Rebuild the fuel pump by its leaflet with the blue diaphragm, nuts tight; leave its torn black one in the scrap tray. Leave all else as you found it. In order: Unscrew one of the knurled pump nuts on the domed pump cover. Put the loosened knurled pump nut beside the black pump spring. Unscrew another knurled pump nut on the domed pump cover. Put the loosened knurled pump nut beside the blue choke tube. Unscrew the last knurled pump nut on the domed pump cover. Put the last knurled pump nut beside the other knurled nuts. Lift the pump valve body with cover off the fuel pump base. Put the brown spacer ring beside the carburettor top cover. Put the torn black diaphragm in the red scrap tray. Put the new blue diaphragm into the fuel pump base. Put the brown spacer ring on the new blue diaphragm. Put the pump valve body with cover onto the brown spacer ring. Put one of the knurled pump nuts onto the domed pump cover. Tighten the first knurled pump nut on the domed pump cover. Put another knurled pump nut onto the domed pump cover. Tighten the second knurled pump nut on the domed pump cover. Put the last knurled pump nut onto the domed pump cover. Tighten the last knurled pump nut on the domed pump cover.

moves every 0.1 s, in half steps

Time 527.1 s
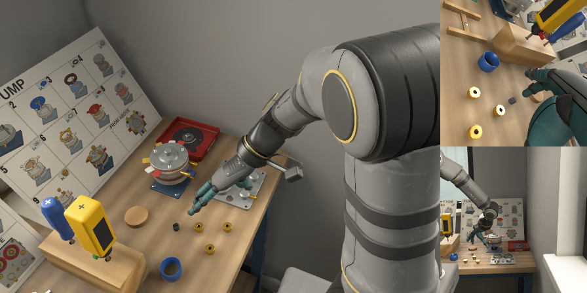C544 R501636352500600500403500474081t490488598i521611591m503597604e532538304

Rt520502507i498475516m502492502
Rt519501504i499482510
Rm501497500
Rt507500501
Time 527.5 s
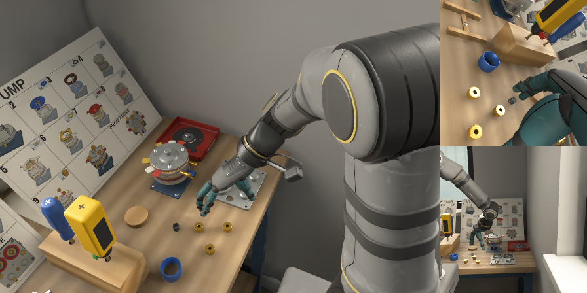C544 R500636352500600500403500474081t511490603i520590604m505590605e532538304

hold
R500504500t501507501i500497501m500497500
R500524500t500512501i500492501m500491500
R500546500t500512501i500489501m500488500
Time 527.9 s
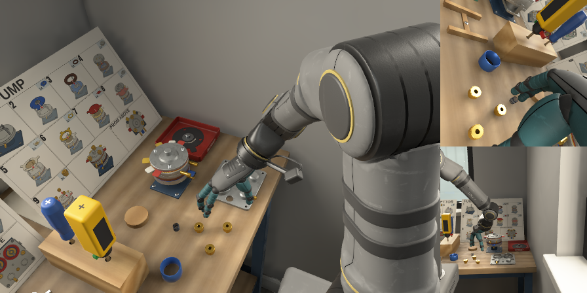C544 R501637352500600500403500474073t513498605i520583606m505584605e532538305

R500564500t500512500i500488500m500488500
R500568500t500512500i500489500m500488500
R500550500t500512500i500489500m500488500
R500528500t500513500i500489500m500488500
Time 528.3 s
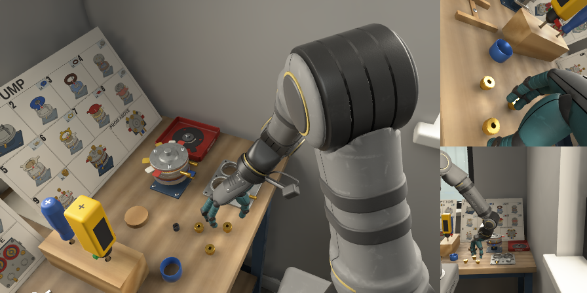C544 R500647352500600500403500474044t512512605i520569606m505569605e526541311

Rt500510500i500489500m500488500
Rt500503500i500495500m500495500
Rt500503500i500494500m500495500
R498500501t501510498i500494499m500495499
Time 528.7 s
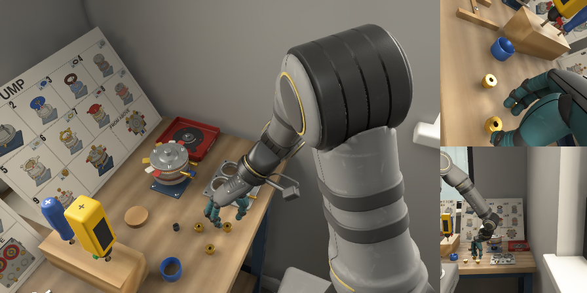C544 R501648352500600500403500474028t512519605i520560606m505560605e525541312

Rt500502500i500497500m500497500
R498508501t501512497i499493498m500494498
R496520502t500497500i500501500m500501500
R496532502
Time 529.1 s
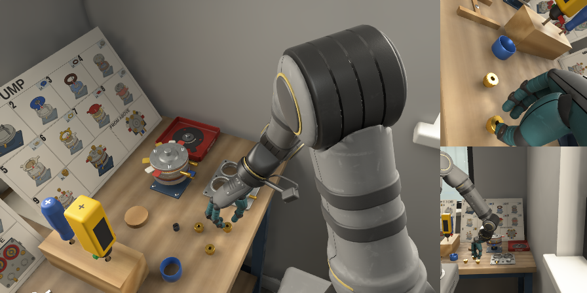C544 R500649352500600500403500474018t513526603i520556605m505556604e524542313

R496538502
R498532501t500497501
R500520500
hold
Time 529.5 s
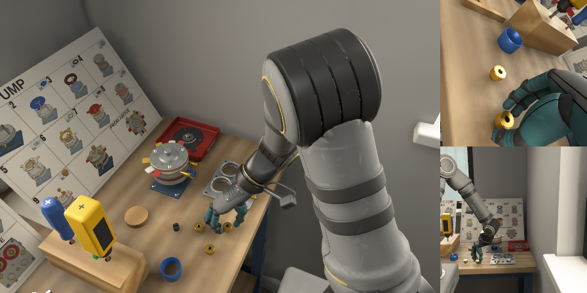C544 R500654353500600500403500474025t513521604i520558605m505558605e522545316

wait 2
Rt500503500i500498500m500498500
R498500501t500505500i500496500m500496500
Rt500505500m500496500
Rt500504500i500496500m500496500
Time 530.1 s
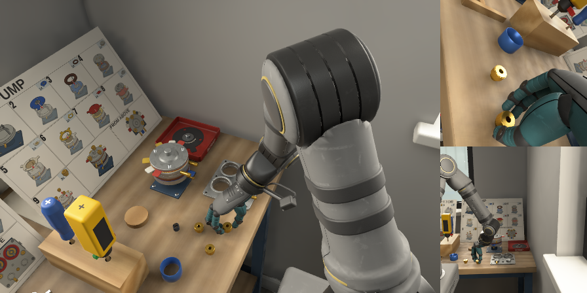C544 R500654352500600500403500474017t513525605i520555605m505555605e522545317

Rt500504500i500496500m500496500
Rt500501500i500496500m500496500
Ri499500500m500499500
R500500500t500508498i499498499m500498499
Rt501515495i499495498m500495497
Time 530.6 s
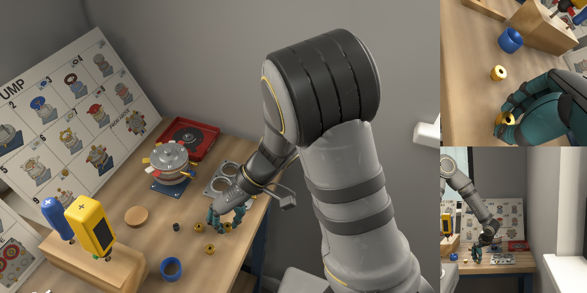C544 R500654352500600500403500474013t513527605i519552605m505553605e522545316

Rt501517494i499493498m499493497
hold
Ri499492498m500492497
Rm500492497
